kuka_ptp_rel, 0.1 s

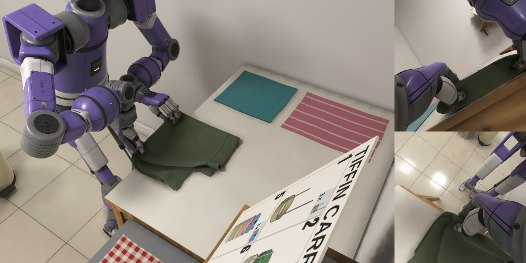R joints 99 45 -106 140 53 -83 -80, 334 -125 856, 70 0 -71, -71 0 -70, 3, tips 18 40 123, 21 59 125, 4 58 124, -13 55 122. L joints 28 35 -80 129 -72 -83 84, 333 45 858, 70 0 -72, -72 0 -70, 2, tips 17 -43 122, 20 -61 126, 4 -60 125, -13 -56 122. Torso joints 437. Base. Camera 998 -720 1744, -43 59 -68, 83 56 -3

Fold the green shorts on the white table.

R: PTP_REL {A1 -0.17, A2 -0.04, A3 -0.19, A4 0.21, A5 -0.61, A6 -0.15, A7 0.34}
R: GRIP(0.0)
L: PTP_REL {A1 -0.09, A2 0.27, A3 -0.22, A4 -0.10, A5 -0.50, A6 0.22, A7 0.44}
L: GRIP(0.0)
